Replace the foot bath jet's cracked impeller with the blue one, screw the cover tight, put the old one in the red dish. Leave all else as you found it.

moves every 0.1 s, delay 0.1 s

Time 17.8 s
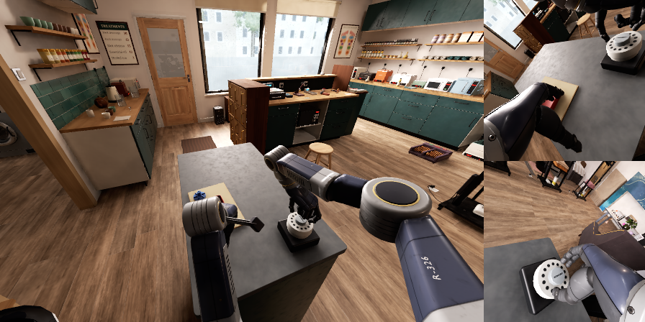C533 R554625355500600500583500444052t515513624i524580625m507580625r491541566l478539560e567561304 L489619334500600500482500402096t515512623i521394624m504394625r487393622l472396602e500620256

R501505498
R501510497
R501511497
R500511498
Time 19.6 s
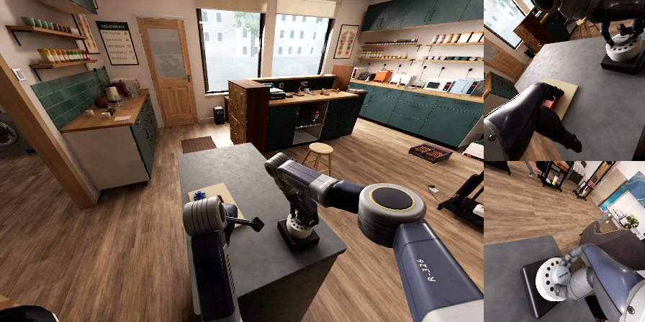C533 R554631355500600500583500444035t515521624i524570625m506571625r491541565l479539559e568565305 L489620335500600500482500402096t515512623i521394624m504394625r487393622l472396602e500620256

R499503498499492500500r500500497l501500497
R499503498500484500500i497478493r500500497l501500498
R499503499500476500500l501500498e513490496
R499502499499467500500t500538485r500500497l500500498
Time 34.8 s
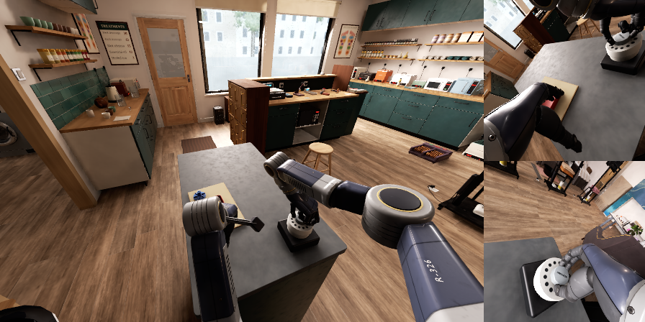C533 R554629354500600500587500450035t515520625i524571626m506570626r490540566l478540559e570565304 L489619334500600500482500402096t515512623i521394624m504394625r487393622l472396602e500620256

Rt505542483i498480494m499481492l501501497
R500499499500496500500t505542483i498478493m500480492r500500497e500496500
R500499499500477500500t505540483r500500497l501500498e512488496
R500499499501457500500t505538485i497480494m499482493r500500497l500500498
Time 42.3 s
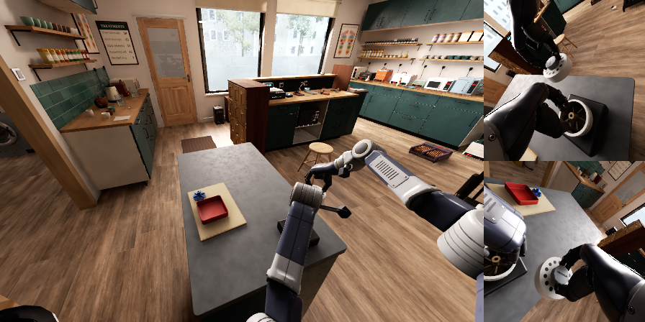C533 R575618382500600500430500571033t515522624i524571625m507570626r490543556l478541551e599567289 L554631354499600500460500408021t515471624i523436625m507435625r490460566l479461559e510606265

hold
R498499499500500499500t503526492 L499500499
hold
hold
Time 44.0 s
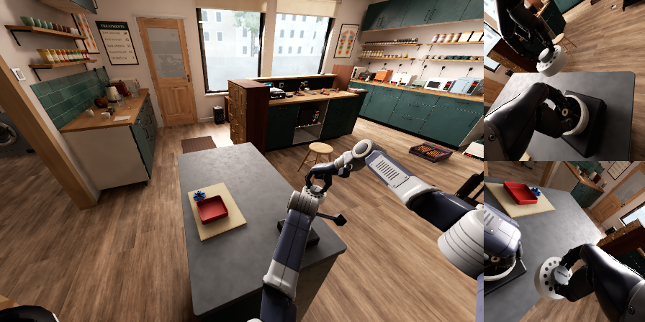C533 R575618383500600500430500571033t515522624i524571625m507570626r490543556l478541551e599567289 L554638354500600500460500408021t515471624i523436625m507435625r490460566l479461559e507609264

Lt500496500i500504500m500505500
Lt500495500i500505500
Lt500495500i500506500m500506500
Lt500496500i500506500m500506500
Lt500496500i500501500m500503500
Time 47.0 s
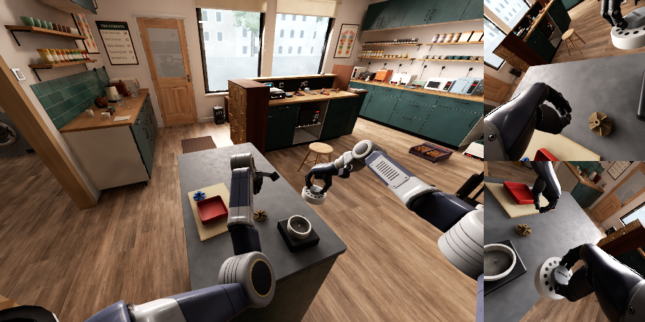C533 R575619382500600500430500571033t515522624i524571625m506570626r490543556l478541551e599567288 L513628390500600500460500408000t515460622i523447624m506446624r490459558l478459553e501599292

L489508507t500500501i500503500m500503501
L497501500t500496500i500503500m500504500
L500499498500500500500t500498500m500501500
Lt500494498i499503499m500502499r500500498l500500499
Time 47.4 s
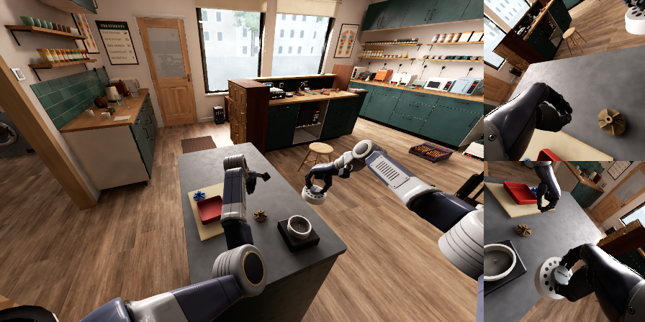C533 R575618382500600500430500571033t515522624i524571625m506570626r490543556l478541551e600567288 L508631393500600500460500408000t515460624i524449625m506448625r490460566l479461560e497600296

Lt501491497i498505498m500504498r500500497l501500497
Lt501491497r500500498l501500498
L493500500t501495498i500501499m500501499
L485500502t500505500i501492500m500492500r500500501l500500501
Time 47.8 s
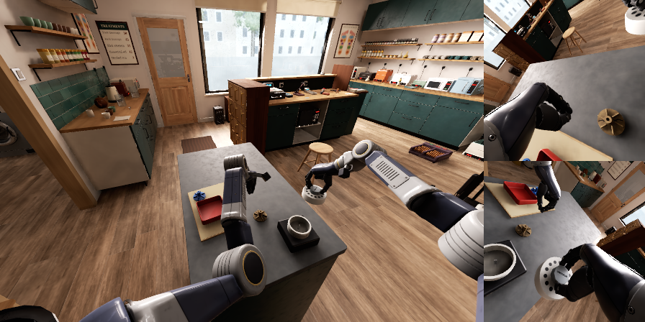C533 R575618382500600500430500571033t515522624i524571625m506570626r490543556l478541551e599567288 L508631393500600500460500408000t515458624i523450625m507450625r490460564l479461558e497600296

L473501505t500514501i501486501m500485501r500500502
L464501507t500516501i501485501m500484501l500500502
L457502509i500489500
L454502510r500500501
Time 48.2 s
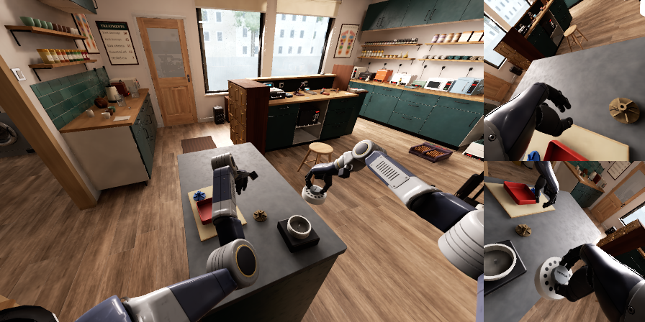C533 R575618382500600500430500571033t515522624i524571625m506570626r490543556l478541551e599567289 L496632397500600500460500408021t515471624i524436626m507435625r490460565l479461559e493601299

L453502510e481494518
L454501510
L454501510
L454502510
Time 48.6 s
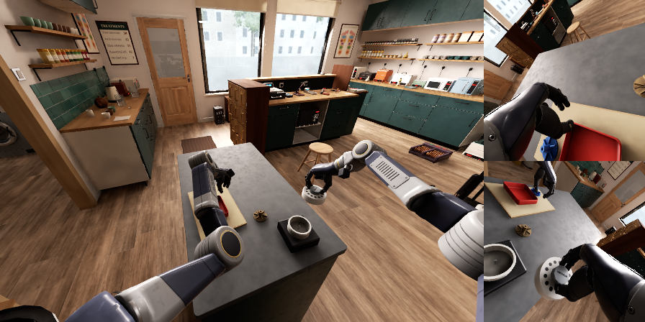C533 R575619382500600500430500571033t515522624i524571625m506570626r490543556l478541551e600567288 L476634402500600500460500408027t515474624i524433625m507432626r490460566l479461560e485599306

L454502510
L454502510
L456504509
L461507508e473491513
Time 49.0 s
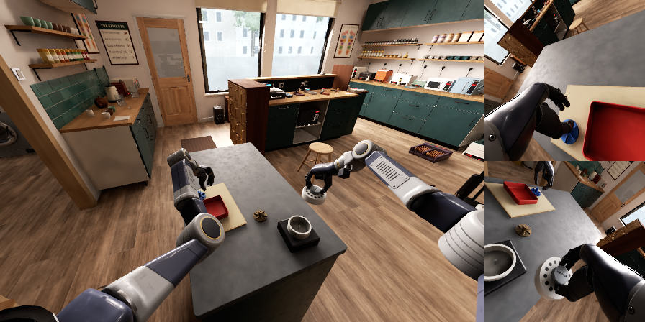C533 R575619382500600500430500571033t515522624i524571625m506570626r490543556l478541551e600567288 L455635407500600500460500408027t515474624i524433625m507432626r490460566l479461560e473597313

L473510505
L487514502
L495511500
hold
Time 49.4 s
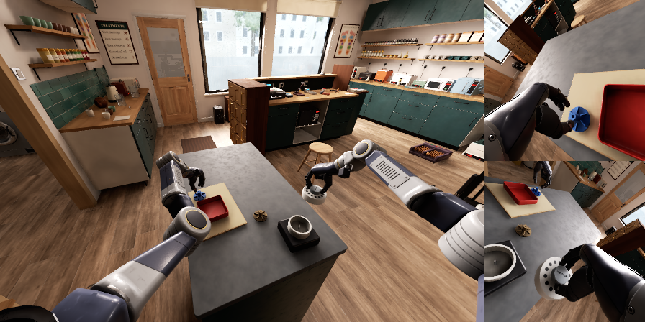C533 R576618382500600500430500571033t515522624i524571625m506570626r490543556l478541551e600567288 L446640409500600500460500408027t515474624i524433625m507432626r490460566l479461560e464595317

hold
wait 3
Rt501527492m500487495 L501499498
hold
hold
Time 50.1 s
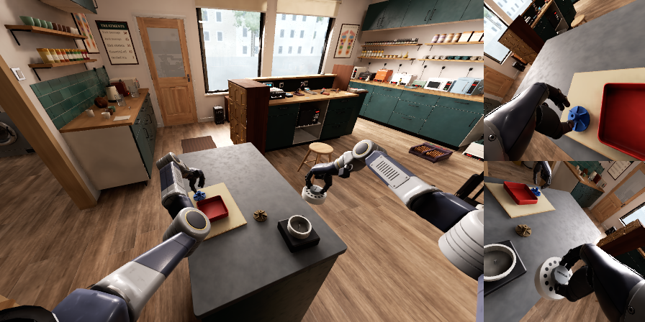C533 R576618382500600500430500571033t514522624i524571625m506570626r490543556l478541551e600567288 L446640409500600500460500408027t515474624i524433625m507432626r490460566l479461560e464596317

L500506498
L501513497
L500515497
L500512498
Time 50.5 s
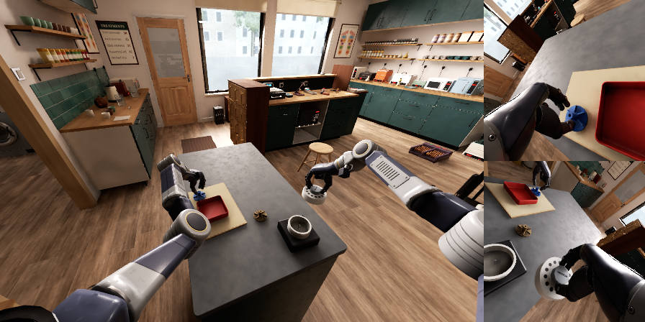C533 R576618382500600500430500571033t514522624i524571625m506570625r490543556l478541551e600567288 L446643409500600500460500408027t515474624i524433625m507432626r490460566l479461560e464597316

L500507498
hold
hold
hold
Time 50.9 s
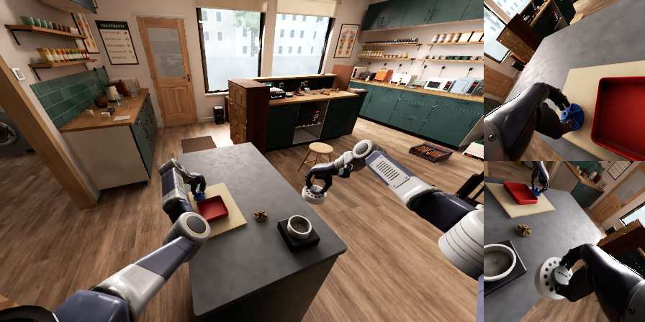C533 R576618382500600500430500571033t514522624i524571625m506570625r490543556l478541551e600567288 L446647409500600500460500408027t515474624i524433625m507432626r490460566l479461560e464599315

Lt500495500i500504500m500505500
L499499499i500505500m500506500
Rt503526492 Lt500495500i500505500m500506500
Lt500496500i500505500m500506500
Lt500496500i500505500m500506500
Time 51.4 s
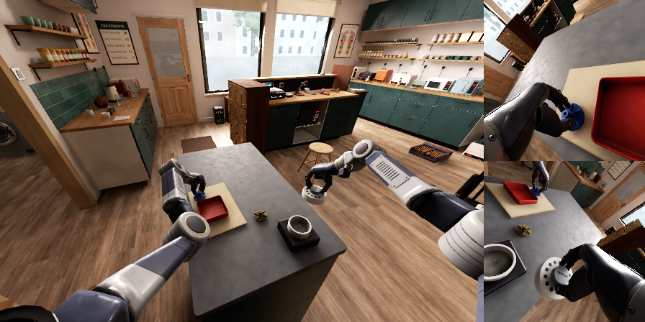C533 R576618382500600500430500571033t514522624i524571625m506570625r490543556l478541551e600567288 L446647409500600500460500408017t515470624i524437625m507437626r490460566l479461560e464598316

Lt500496500i500505500m500506500
Rt503528492i498484496 Lt500495500i500506500m500506500
Lt499500500i500506500m500501499
Lt500496499i499502499m500503498
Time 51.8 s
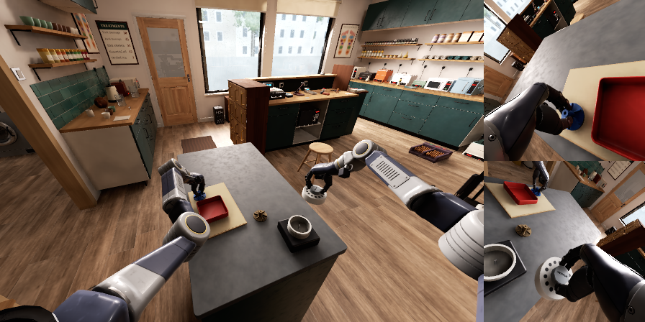C533 R576618382500600500430500571033t514522624i524571625m506570625r490543556l478541551e600567288 L446647409500600500460500408009t515467625i524442626m507443626r490460566l479461560e464598316

Lt500491497i499502498m499504497r500500498l500499498
Lt501490497r500500497l501500497
Lt501492498m499503499
Lt501494498r500500497l501500497
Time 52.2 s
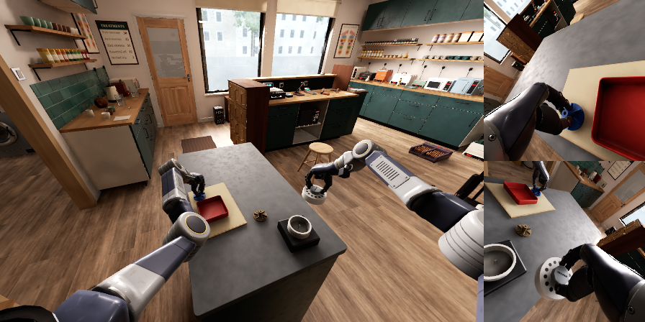C533 R576618382500600500430500571033t514522624i524571625m506569625r490543556l478541551e600567288 L446647409500600500460500408007t515466624i524443625m506444625r490460564l479461558e464598316

Lt500494498m500504499r500500497
Rt504527492i498485496 Li499503499l500500498
L500497499r500499497l500499498
L500489499
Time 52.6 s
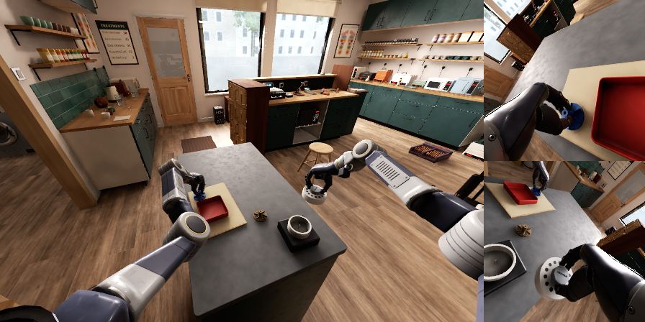C533 R576618382500600500430500571033t514522624i524571625m506569625r490543556l478541551e600567288 L446647409500600500460500408007t515466624i524443625m506444626r490460561l479461555e464598316

L500478498
L502466497
L506458495
L517459490e518488500
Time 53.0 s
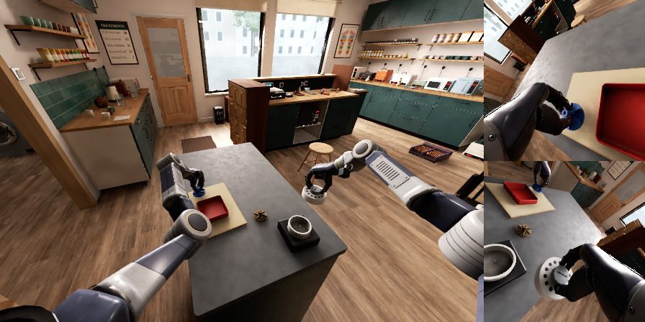C533 R576618382500600500430500571033t515522624i524571625m506569625r490543556l478541551e600567288 L446638408500600500460500408008t515466624i524443625m506444626r490459559l479460554e465596316

L530468484e527494494
L540481480t500493498m500504498r500499499l500499499e532502487
L544493477t500492498i499504499r500499498
Rt502528492 L545498476t500491498m500505498l500499498
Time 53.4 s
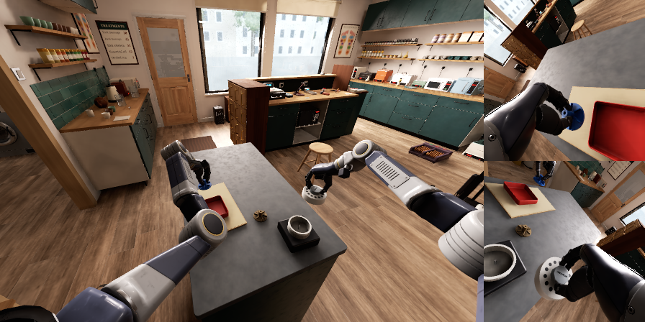C533 R576618382500600500430500571033t515522624i524571625m506569625r490543556l478541551e600567288 L458625403500600501460500408007t515466624i524443625m506444626r490459559l479460553e477594313

L545498476r500499498
L545498476
L545499476e525507476
L545499477
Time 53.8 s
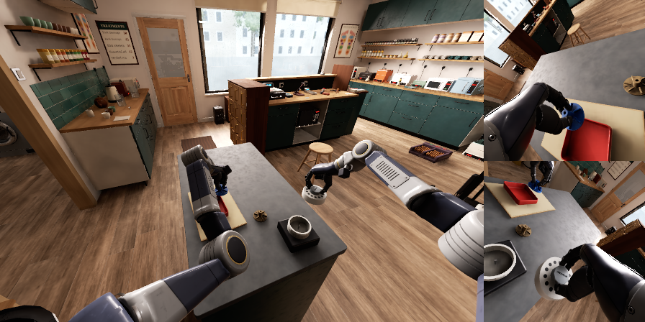C533 R575619382500600500430500571033t514522624i524571625m506569625r490543556l478541551e600567288 L478624392500600500460500408007t516465625i524443625m506444626r490458557l478459551e489601302

L545498477
L545498476
L545498476
L545499477e516501477
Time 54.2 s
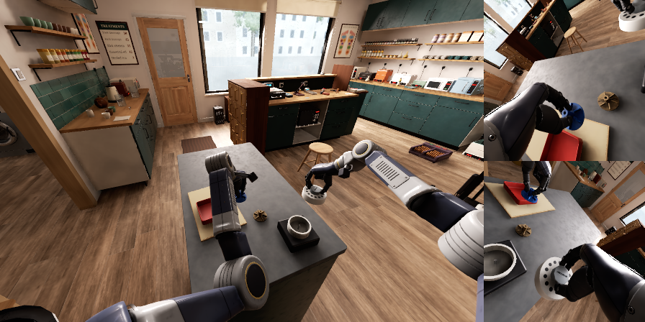C533 R575618382500600500430500571033t514522624i524571625m506569625r490543556l478541551e599567289 L499623382500600500460500408007t516465625i524443625m506444626r490457557l478459551e499604290

L544498477
L545498477
L544499477
L544498476
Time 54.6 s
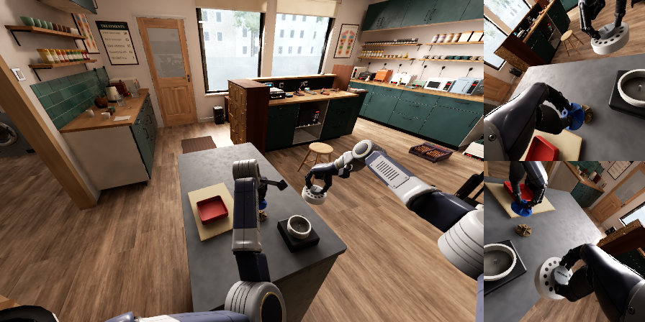C533 R575618382500600500430500571033t514522624i524571625m506569625r490543556l478541551e599567289 L519623372500600500460500408007t516465625i524443625m506444626r490457557l478459551e505605280

L544498476e511496482
L545498477t499492497r499499499e511494483
L544498477e508494486
L538502479e505496489
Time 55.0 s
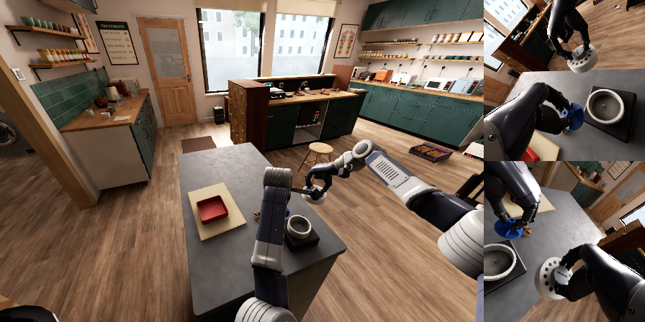C533 R575618382500600500430500571033t514522624i524571625m506569625r490543556l478541551e599567289 L540622362500600500460500408007t515465625i524443625m506444626r490457556l478459551e509604271

L530507483e503499492
L517512490e500503495
L507515495e498505497
L501510498
